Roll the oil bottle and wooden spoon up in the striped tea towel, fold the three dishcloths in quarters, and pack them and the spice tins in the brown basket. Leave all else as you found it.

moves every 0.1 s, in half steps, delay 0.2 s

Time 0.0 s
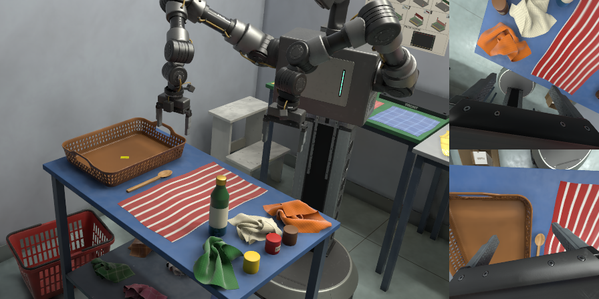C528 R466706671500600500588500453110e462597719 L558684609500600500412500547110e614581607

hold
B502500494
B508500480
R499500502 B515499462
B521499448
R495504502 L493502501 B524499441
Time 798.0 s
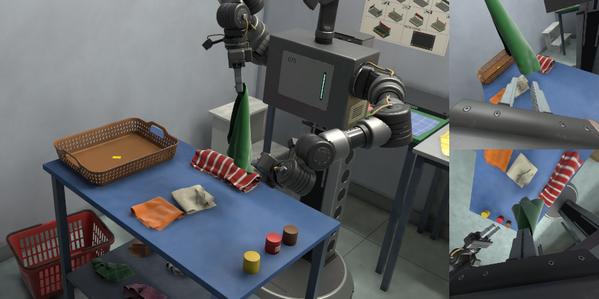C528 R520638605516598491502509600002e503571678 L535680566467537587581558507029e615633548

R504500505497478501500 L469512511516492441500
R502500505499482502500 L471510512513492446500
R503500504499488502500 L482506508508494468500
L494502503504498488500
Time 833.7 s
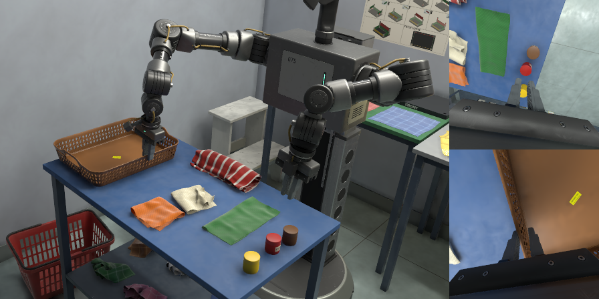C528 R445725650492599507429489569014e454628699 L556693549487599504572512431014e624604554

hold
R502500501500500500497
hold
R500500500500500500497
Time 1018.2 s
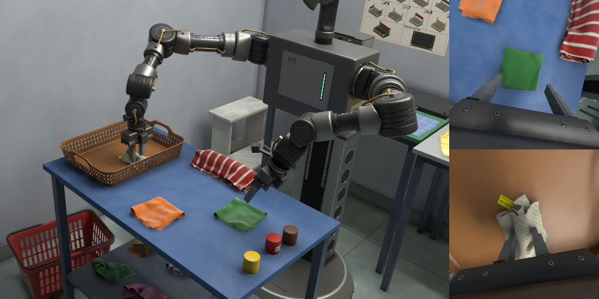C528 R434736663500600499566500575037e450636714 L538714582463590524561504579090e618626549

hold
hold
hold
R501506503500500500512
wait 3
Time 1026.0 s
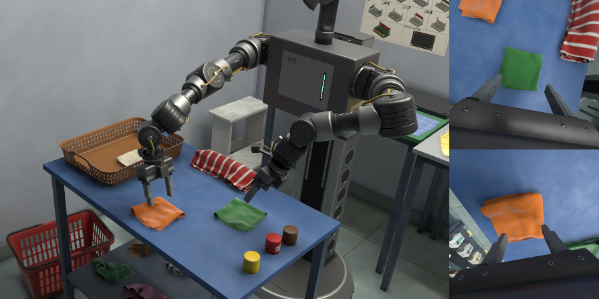C528 R464726584518597484568500573070e493648649 L538714582463590524561504579090e618626549

R501506498
R502516496
R503526495
R503530495498502499500
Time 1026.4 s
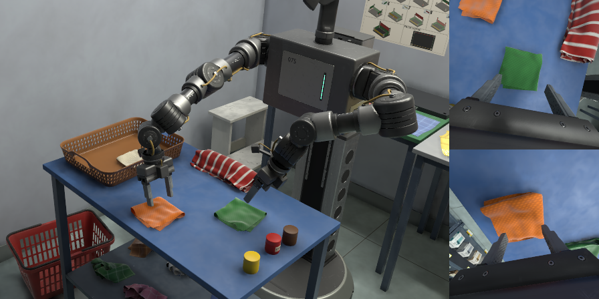C528 R464726584517597484568500573070e493648649 L538714582463590524561504579090e618626549

R503522495
R501510498
R500502500
hold
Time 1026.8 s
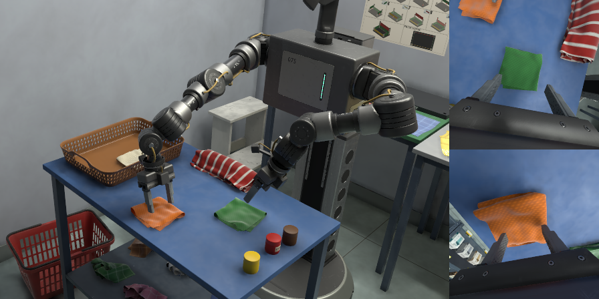C528 R465732583518597483569500573070e495653648 L538714582463590524561504579090e618626549

hold
R500502500
R500506500
R500510500
R500512500
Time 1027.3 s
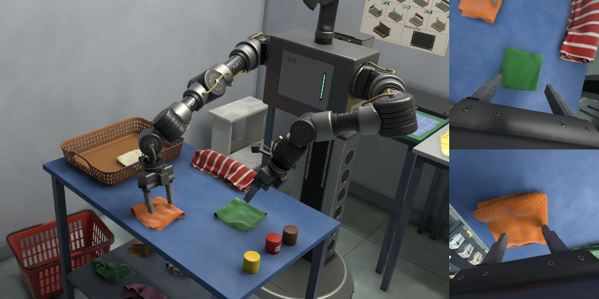C528 R465732583518597483569500573070e495653648 L538714582463590524561504579090e618626549

R500512500
R500512500
R499510502
R499510502501500503500e495496502
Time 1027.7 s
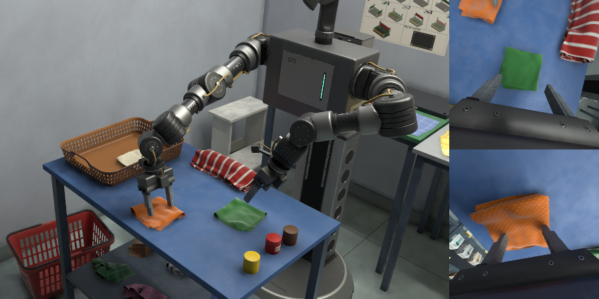C528 R465735582518597483569500573070e495656649 L538714582463590524561504579090e618626549

R499510502e491492504
R500506500e493494505
R500500500e500500500
hold
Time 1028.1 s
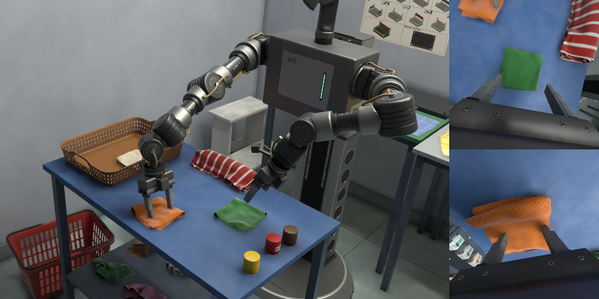C528 R465737583517597484569501573070e494655649 L538714582463590524561504579090e618626549

hold
hold
hold
hold
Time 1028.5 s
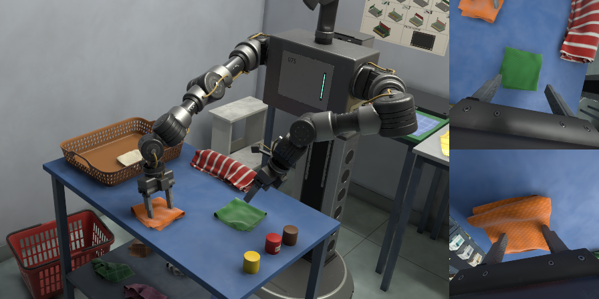C528 R465737583517597484569500573070e494655649 L538714582463590524561504579090e618626549

hold
R500502500
R500504500
R500506500
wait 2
R502506501
R502508501498500499500
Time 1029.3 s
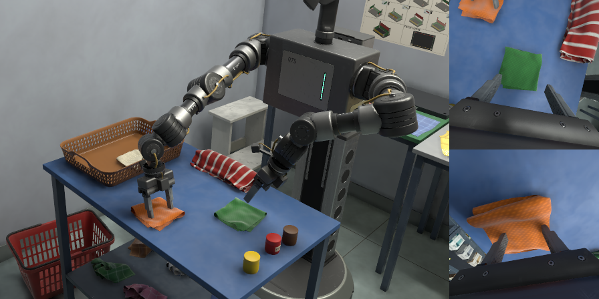C528 R465737583517597484569501573070e494656649 L538714582463590524561504579090e618626549

hold
hold
R500508500500500500490
hold
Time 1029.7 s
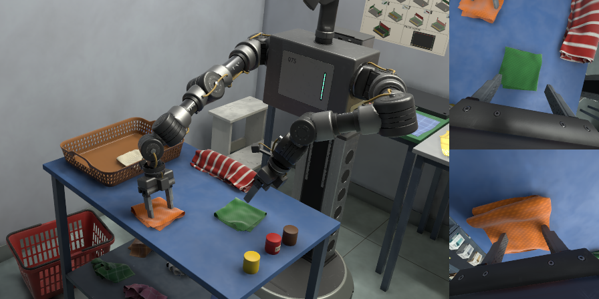C528 R465737583517597483569501573070e494655649 L538714582463590524561504579090e618626549

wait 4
R500506500
hold
hold
R500506500500500500490
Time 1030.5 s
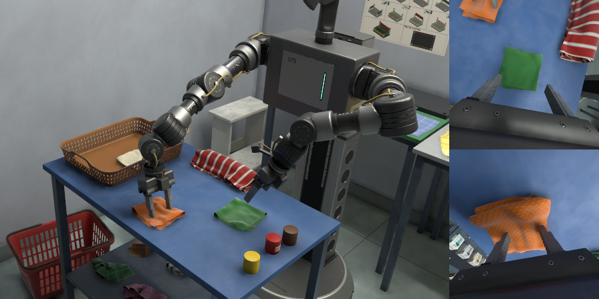C528 R465737583517597483569501573060e494655649 L538714582463590524561504579090e618626549

hold
R500508500
hold
hold
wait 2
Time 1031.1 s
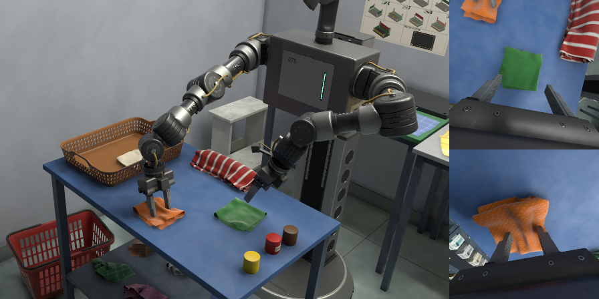C528 R465737583517597483569501573050e494655649 L538714582463590524561504579090e618626549

hold
R500506500
hold
hold
R500506500500500500490
hold
R500508500
R500508500500500500497
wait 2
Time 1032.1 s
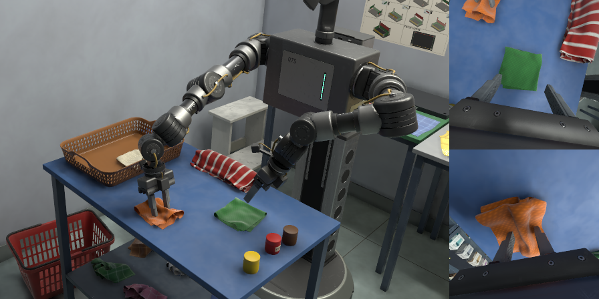C528 R465737583517597483569501573041e494655649 L538714582463590524561504579090e618626549

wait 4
R500506500500500500490
R500508500500500500490
hold
hold
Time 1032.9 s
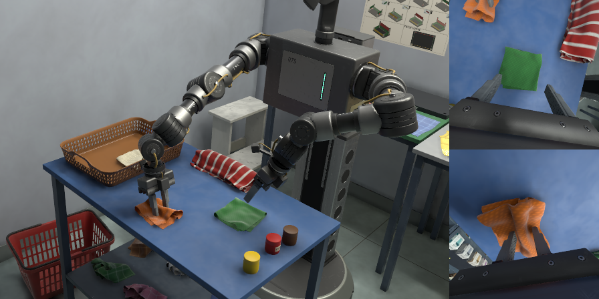C528 R465737583517597483569501573029e494655649 L538714582463590524561504579090e618626549

R500506500
hold
R500508500
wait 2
R500508500500500500490
hold
R500506500
hold
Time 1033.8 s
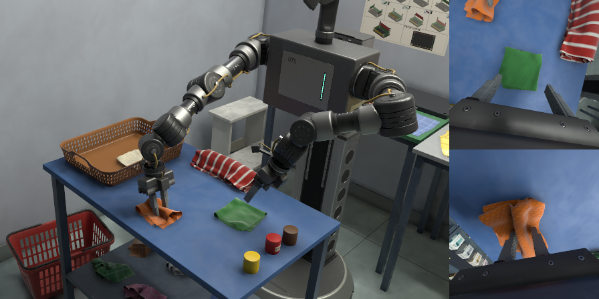C528 R465737583517597483569501573028e494655649 L538714582463590524561504579090e618626549

hold
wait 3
R500506500501500498490
R500506500501500498490
R500504500500500500490
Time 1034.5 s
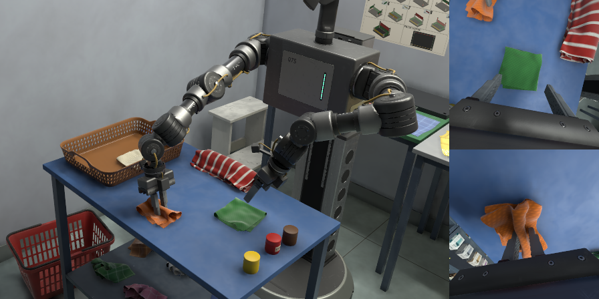C528 R465737583517597483569501573020e494655649 L538714582463590524561504579090e618626549

R500504500500500500494
R502504501500500500494
R502504501500500500494
hold
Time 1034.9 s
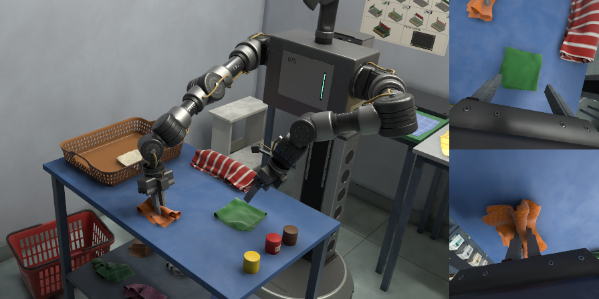C528 R465737583517597483569500573011e494656649 L538714582463590524561504579090e618626549

hold
R502502501
hold
R500504500
hold
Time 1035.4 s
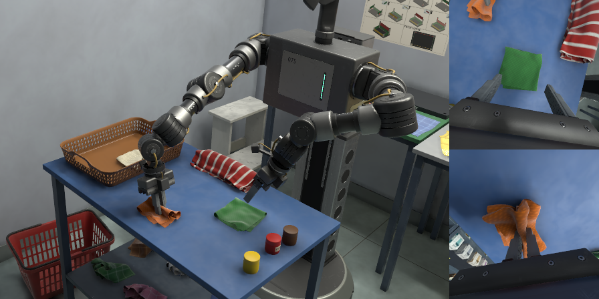C528 R465737583517597483569500573010e494655649 L538714582463590524561504579090e618626549

hold
hold
R501486503
R501470503
R501460503
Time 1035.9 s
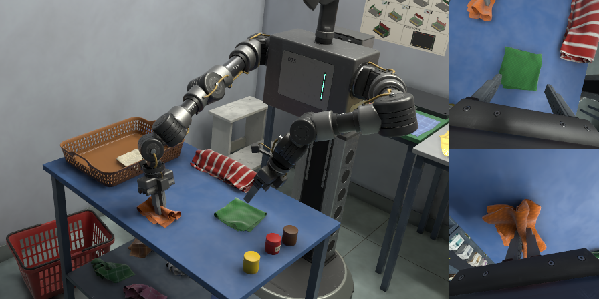C528 R465737583517597483569500573010e494656649 L538714582463590524561504579090e618626549

R502462505
R500460504
R501464503
R499478502
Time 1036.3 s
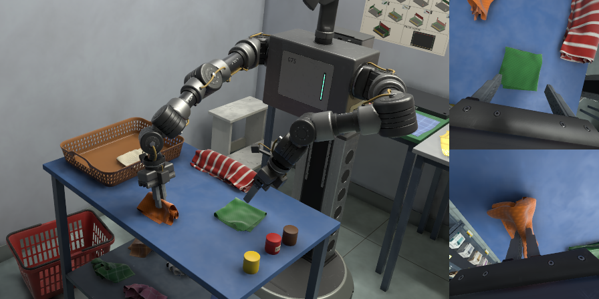C528 R465730583517597483569501573010e491648650 L538714582463590524561504579090e618626549

hold
hold
hold
hold
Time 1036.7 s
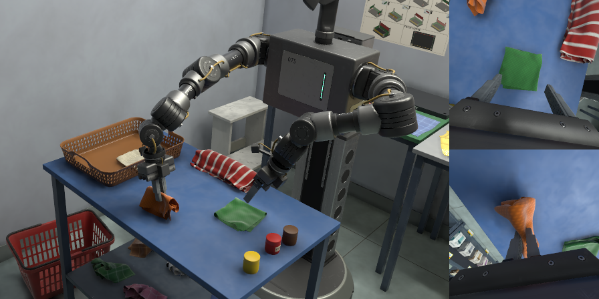C528 R465725584517597483569500573010e490644650 L538714582463590524561504579090e618626549

hold
R500486504
R499474511
R497470514
R499470515499498497500
R500470513
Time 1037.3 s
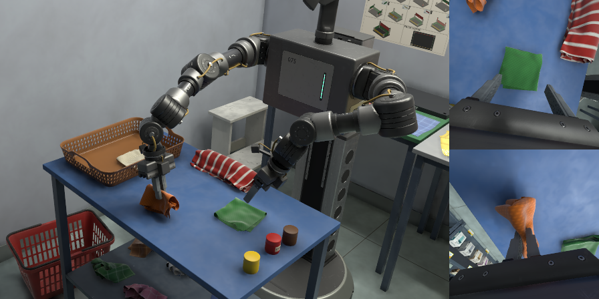C528 R465722584517597483569500573010e488641652 L538714582463590524561504579090e618626549

R497470514
R491472520
R485472528
R482474533
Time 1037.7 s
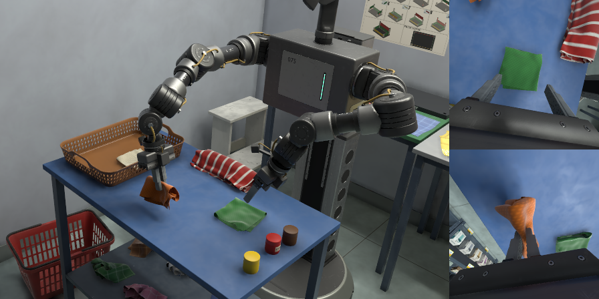C528 R464716587518597483568500573010e483634656 L538714582463590524561504579090e618626549

R482474533
R485472533
R486474531
R490484519
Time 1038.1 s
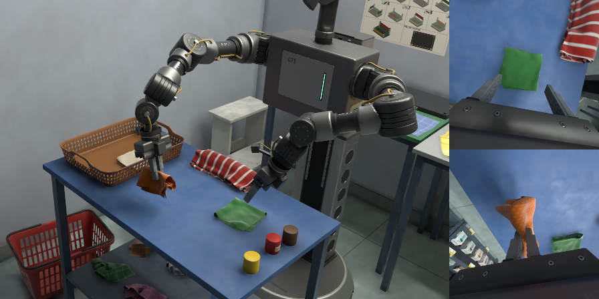C528 R461710594518597483568500573010e477628663 L538714582463590524561504579090e618626549

hold
hold
hold
hold
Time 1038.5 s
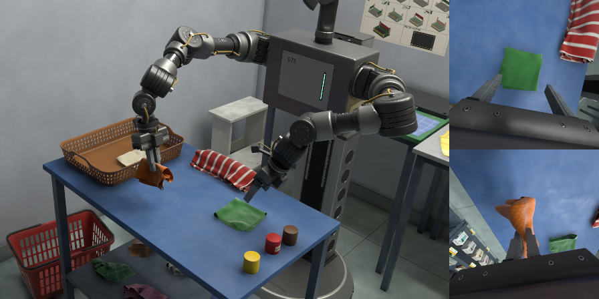C528 R459707598518597483568500573010e474625667 L538714582463590524561504579090e618626549

hold
hold
hold
R484492517500500504500
R469482533499500506500
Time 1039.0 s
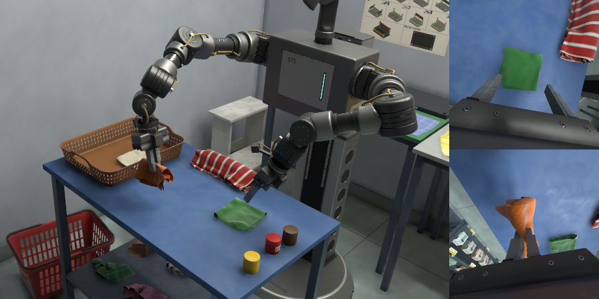C528 R459707598518597483568500573010e474625667 L538714582463590524561504579090e618626549

R460478540496500507500
R460480540496498507500
R461480538498498508500
R460480537499500506500
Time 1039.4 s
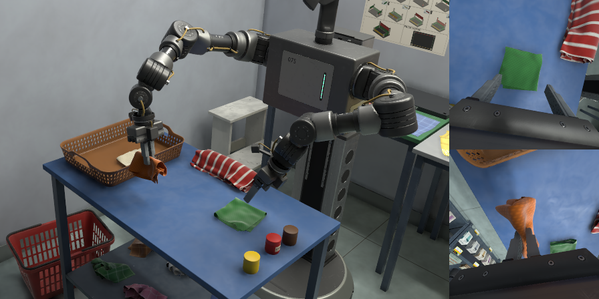C528 R452704604514597482568504573010e469621673 L538714582463590524561504579090e618626549

R457488538499500506500
R450496543499500506500
R444498545499498506500
R445500543497498505500
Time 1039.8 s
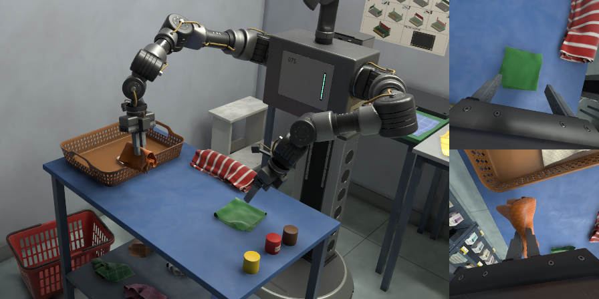C528 R443701613509598481567508574010e465618681 L538714582463590524561504579090e618626549

R448500542497500505500
R447500544499500506500
R447498544499500506500
R449500541e486514526
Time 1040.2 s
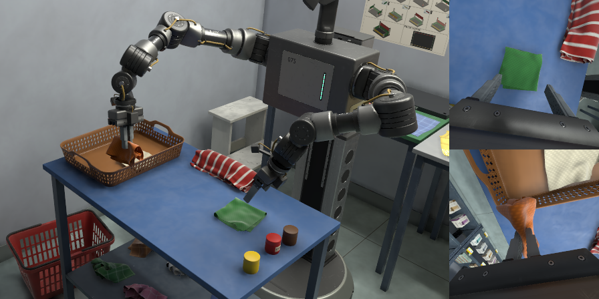C528 R431700622505598479566512574010e460618689 L538714582463590524561504579090e618626549

R452510534498500504500e486524517
R460524524498500504500
R465528520498500504500
R467526519
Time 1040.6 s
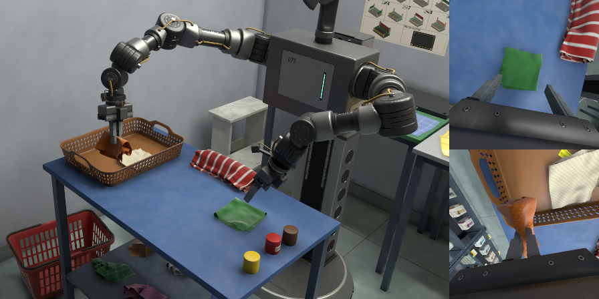C528 R420702630502597478566515574010e457621694 L538714582463590524561504579090e618626549

R465524518496500503500
R469528515
R477542508496500503500
R488556498497500505500
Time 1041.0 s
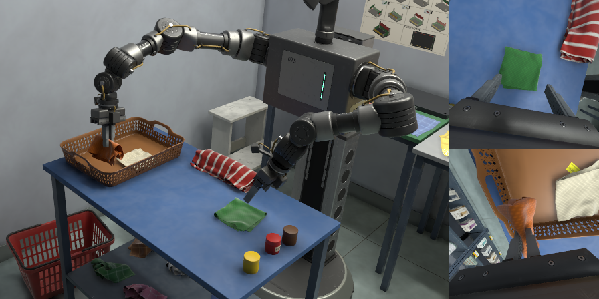C528 R413708634501597476565517574010e456625695 L538714582463590524561504579090e618626549

R492562494497500505500
R496558495496500503500
R502544501
R505528507501500498500
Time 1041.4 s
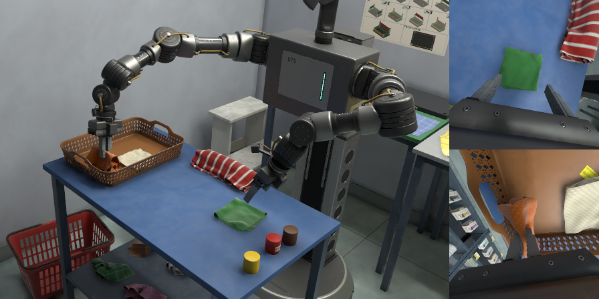C528 R410720634499597474565520574010e455633695 L538714582463590524561504579090e618626549

R510518510504500497500
R512516511504500497500
R512512511505500496500
R511510513506500494500
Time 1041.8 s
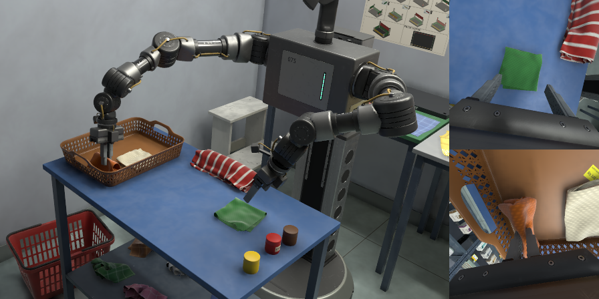C528 R412726635500597475565519574010e455638695 L538714582463590524561504579090e618626549

R511510513506500494500
R513508514506500494500
R513508514506500494500
R513508514507500495500
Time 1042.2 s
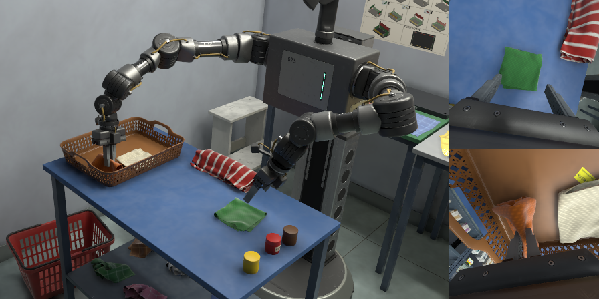C528 R414729638504598479566514574010e455639695 L538714582463590524561504579090e618626549

R513510514507500495500
R513510514506500494500
R512508511506500494500
R510506510507500495500
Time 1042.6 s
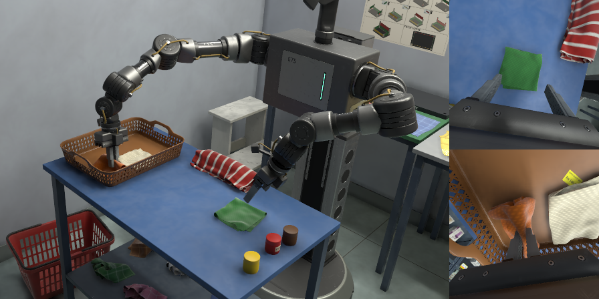C528 R417731641508598484566507575010e455640694 L538714582463590524561504579090e618626549

R508504506
hold
hold
hold
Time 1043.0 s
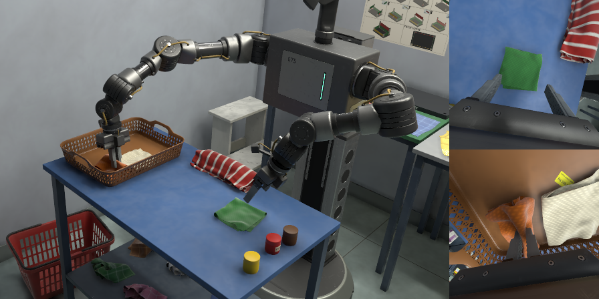C528 R419732643511599487566503575010e456640692 L538714582463590524561504579090e618626549

hold
R500500500
R500504500
R498508499501500498500
R496510498
R496508498501500498500
R498508499
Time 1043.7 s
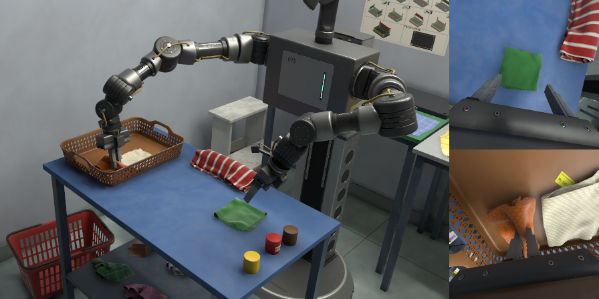C528 R418733643511599487566502575010e456642691 L538714582463590524561504579090e618626549

R498510499501500498500
R498512499
R498512499
R500512500
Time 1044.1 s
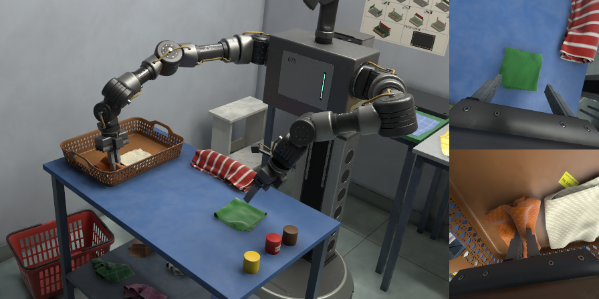C528 R418734642513598488566501575010e458644688 L538714582463590524561504579090e618626549

R500512500
R500500500
hold
hold
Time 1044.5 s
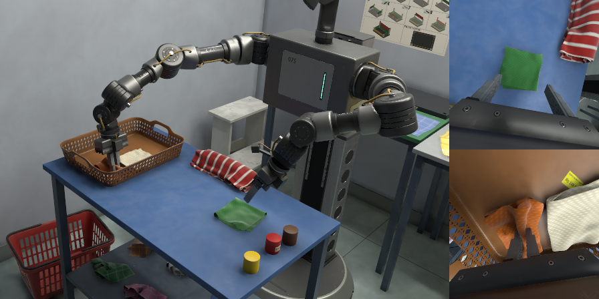C528 R418736642513598488566501575010e459646687 L538714582463590524561504579090e618626549

hold
hold
hold
hold
